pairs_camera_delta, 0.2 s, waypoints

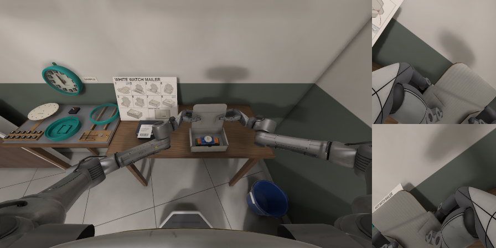R 204 -38 727, -97 19 16, -4 -76 65, 1, tips 18 45 132, 22 62 135, 6 61 134, -11 60 132. L 74 -34 723, 97 14 20, 2 76 -65, 3, tips 18 -44 132, 23 -64 135, 7 -63 134, -11 -62 132. Base. Head 0 49. Camera 1479, 0 -66 -75

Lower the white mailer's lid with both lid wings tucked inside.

R: position x=-1 y=+15 z=-6 rotation rx=+7.0 ry=-1.0 rz=-1.1 grip=-1 thumb thumb_x=+3 thumb_y=+28 thumb_z=-15 index index_x=-1 index_y=-20 index_z=-9 middle middle_x=+0 middle_y=-9 middle_z=-4 ring ring_x=+0 ring_y=-6 ring_z=-2 | L: position x=+2 y=+15 z=-6 rotation rx=+7.3 ry=+0.7 rz=+1.7 grip=-3 thumb thumb_x=-2 thumb_y=-24 thumb_z=-12 index index_x=-2 index_y=+22 index_z=-9 middle middle_x=-1 middle_y=+10 middle_z=-5 ring ring_x=+0 ring_y=+7 ring_z=-3 | base forward=+0 left=+0 turn_left=+0.1
